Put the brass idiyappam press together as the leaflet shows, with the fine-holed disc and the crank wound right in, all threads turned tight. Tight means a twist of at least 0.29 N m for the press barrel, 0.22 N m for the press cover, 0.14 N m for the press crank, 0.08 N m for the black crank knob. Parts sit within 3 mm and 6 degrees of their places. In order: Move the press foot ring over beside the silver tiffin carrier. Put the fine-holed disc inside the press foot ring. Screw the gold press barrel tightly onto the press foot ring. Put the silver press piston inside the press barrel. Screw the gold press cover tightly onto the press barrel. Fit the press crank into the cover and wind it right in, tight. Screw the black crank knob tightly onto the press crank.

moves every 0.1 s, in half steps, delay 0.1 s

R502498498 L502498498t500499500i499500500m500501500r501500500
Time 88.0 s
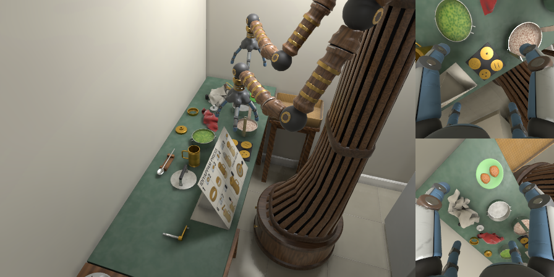C541 R565742723500600500485500401196t500390679i609500679m500609679r391500679e597691625 L539759592500600500515500599195t500610679i610500679m500390679r390500679e587694500

R486496490500514500500t500506500i494500500m500494500r506500500 L500492482500506500500t500494500i494500500m500506500r506500500
R462494478500534500500t500512500i489500500m500489500r511500500 L496482458500516500500t500488500i488500500m500512500r512500500
R436490461500556500500i489500500m500489500r511500500e438452461 L491468426500528500500t500489500i488500500m500512500r512500500e487476432
R418486449502574500500t500509500i489500500m500489500r511500500e422434449 L485456398500540500500t500491500i489500500m500511500r511500500e479460404
R407484443502582500500t500506500i489500500m500489500r511500500e420424447 L481450382500546500500t500494500i489500500m500511500r511500500e479448392
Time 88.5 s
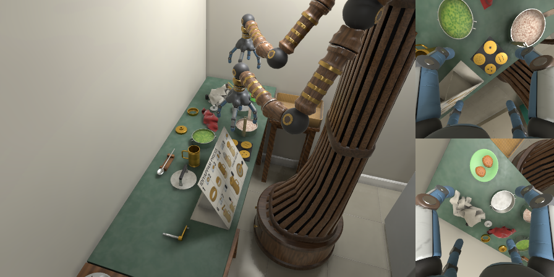C541 R555741718500600500455499411177t500402679i598500679m500598679r402500679e589685621 L537754581499600500530500595175t500598679i597500679m500403679r403500679e587692492

R405484443500582500500t500505500i489500500m500489500r511500500e426422453 L483448378500546498500t500495500i489500500m500511500r511500500e483440390
R406486447500582500500t500505500i489500500m500489500r511500500e434424459 L485448382498546498500t500495500i489500500m500511500r511500500e487434394
R410486449500580500500t500507500i489500500m500489500r511500500e444426465 L485448386498546498500t500493500i489500500m500511500r511500500e491430400
R412486453500578500500t500508500i489500500m500489500r511500500e450428470 L485450390498544498500t500492500i489500500m500511500r511500500e495426404
R414488455500578500500t500508500i489500500m500489500r511500500e454432478 L485450392498544498500t500491500i489500500m500511500r512500500
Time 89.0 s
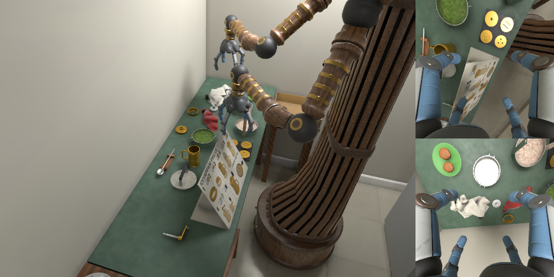C541 R529738703500600500405500469151t500411679i582500679m500582679r418500679e570664608 L532741549499600500568500573150t500588679i581500679m500419679r419500679e584675461

R414488453500576500500t500508500i489500500m500489500r511500500e460436484 L485450394500544498500t500491500i488500500m500512500r512500500
R414486453502576500500t500509500i489500500m500489500r511500500e464440488 L485450394500542498500t500491500i488500500m500512500r512500500
R416486455502576500500t500509500i488500500m500488500r512500500e468444494 L485452396498542500500t500491500i488500500m500512500r512500500
R418488455500574502500t500509500i488500500m500488500r512500500e470450500 L485454398498542500500t500491500i488500500m500512500r512500500
R420488457500572502500t500509500i488500500m500488500r512500500e472454506 L487452400500540498500t500491500i488500500m500512500r512500500
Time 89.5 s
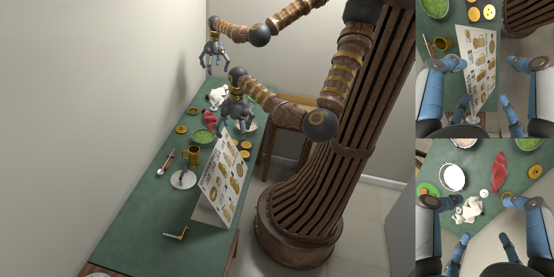C541 R505735690501600500408501540122t500425679i566500679m500566679r434500679e560647603 L527728520499600500592501539119t500574679i564500679m500436679r436500679e589654437

R422490459500572502500t500511500i495500500m500494500r506500500e476458508 L487450396500542498500t500489500i488500500m500512500r512500500
R424488459500570502500t500512500i494500500m500494500r506500500e478462512 L485448390498546500500t500488500i487500500m500513500r513500500
R440490467500554502500t500512500i496500500m500496500r504500500 L485448386498546500500t500488500i487500500m500513500r513500500
R462492480500536502500t500502499i495500499m500495499r505500499 L483448384500546500500t500487500i487500500m500513500r513500500
R484498492500520502500t500511497i481500495m500481495r519500495 L483448384500546500500t500487500i487500500m500513500r513500500
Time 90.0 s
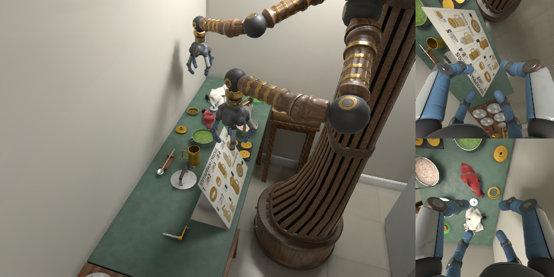C541 R486732680501600500444500583097t500440679i556500679m500556679r444500679e554636604 L523716493500600500600500502088t500559679i548500679m500452679r452500679e599631421

R496498498500508502500t500504500i499500500m500499500r501500500 L485446386498548500500t500487500i487500500m500513500r513500500
R500498500t500509499i490500498m500490498r510500498 L485446386498548500500t500487500i492500500m500508500r507500500e528432476
Rt500500501i509500502m500509502r491500502 L485448386500546500500t500487499i494500499m500506499r506500499e526434480
Ri506500501 L485448386500546500500t500487499i496500499m500504499r504500499
L485448384498548500500t500495498i490500496m500511496r511500496
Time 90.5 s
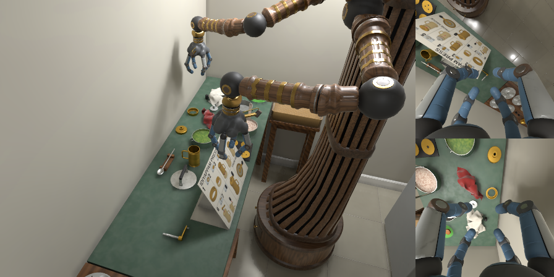C541 R483732678500600500452500588080t500448678i548500678m500548678r452500678e553635605 L518701457500600501589500455050t500537679i533500679m500468679r467500679e610612413

L483446386498548500500t500500501i499500500m500501500r501500500
L485448386498546500500t500497501i500500501m500500501r500500501e504460496
L487452398498542502500t500489496i488500494m500512494r512500494e498468498
L489458412498538502500t500499500i501500501m500499501r499500501e498472498
Re496502504 L493470436498528500500t500500501
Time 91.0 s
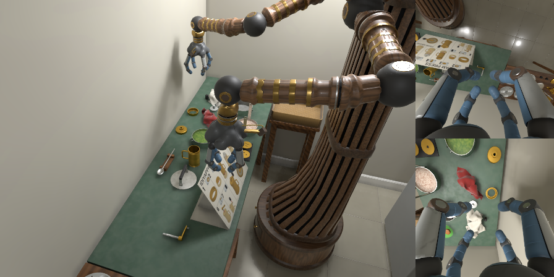C541 R483732678500600500452500588087t500447678i553500679m500553679r447500679e553635605 L513687427500600501562501422031t500527677i524500676m500477676r477500676e615600411

L496478460498518500500
L500486482
L502496494500504502500
Lm500499500
L504496502498500500500
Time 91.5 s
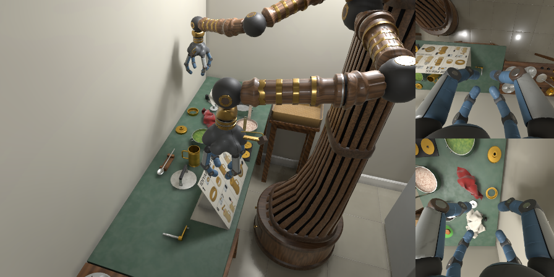C541 R483732678500600500452500588087t500447678i553500679m500553679r447500679e553635605 L511684418500600501552501415039t500530679i529500679m500471679r471500679e616597410

hold
hold
hold
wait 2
R506498504 L506496504
hold
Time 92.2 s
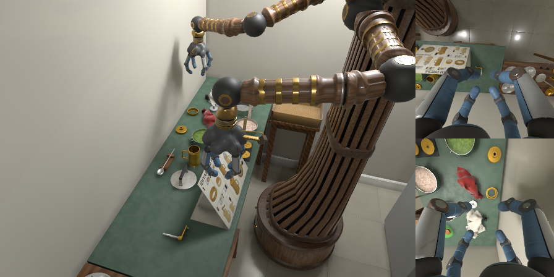C541 R483732678500600500452500588087t500447678i553500679m500553679r447500679e553635605 L511684418500600500552500415040t500530679i529500679m500470679r471500679e615597410

L506496504
R504498502
hold
L502498502
R502504502 L502502502
R504514502e498516506 L504512502e490522502
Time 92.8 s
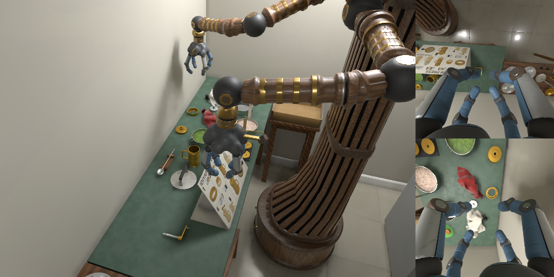C541 R483732678500600500452500588087t500447678i553500679m500553679r447500679e553635605 L512683418500600500552500415040t500530679i529500679m500470679r471500679e616597410

R504524502e498528504 L504522502e492534502
R504534502e498536504 L504532502e490542502
R502540502e498540506 L502538502e490544502
R502548502e500546508 L502548502e490550502
R504546502e500546506 L504546502e490548502
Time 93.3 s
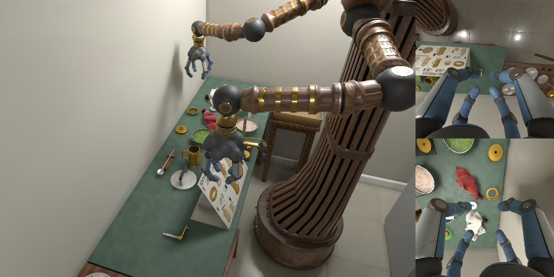C541 R483740678500600500452500588087t500447678i553500679m500553679r447500679e553643605 L512691418500600500552500415040t500530679i529500679m500470679r471500679e616605410

R504542502e500544506 L504542504e490546502
R504538502e498540504 L504534504e490542502
R504536502e498540504 L504534502e490542502
R504536502e498540504 L504534502e490542502
R502538502e498540506 L502538502e490544502
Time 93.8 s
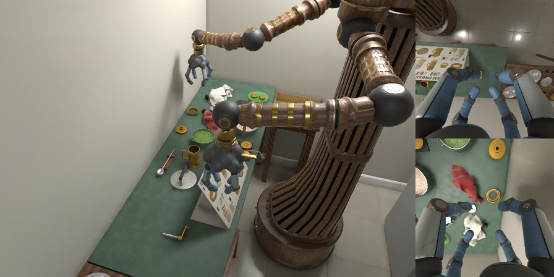C541 R483752678500600500452500588087t500447678i553500679m500553679r447500679e553654605 L512703418500600500552500415040t500530679i529500679m500470679r471500679e616616410

R502538500e498540504 L502536502e490542502
R502540502e498542504 L504538502e490544502
R504540502e498544504 L504540502e492546502
R504542502e500544506 L504542502e490548502
R502536500e498538504 L502534502e490540502
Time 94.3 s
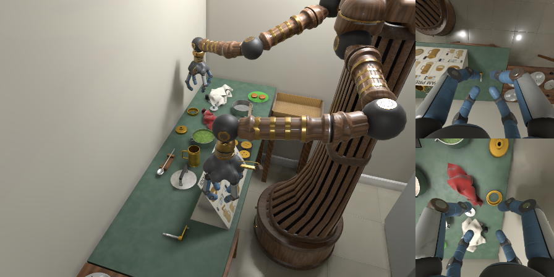C541 R483763678500600500452500588087t500447678i553500679m500553679r447500679e553665606 L512715418500600500552500415040t500530679i529500679m500470679r471500679e616628410

R502536502e498538504 L502534502e490540502
R504538502e498542504 L504536504e490544502
R504540502e498542504 L504538504e492544502
R502538502e498542504 L502536502e492544502
R502538502e498542504 L502538502e490544502
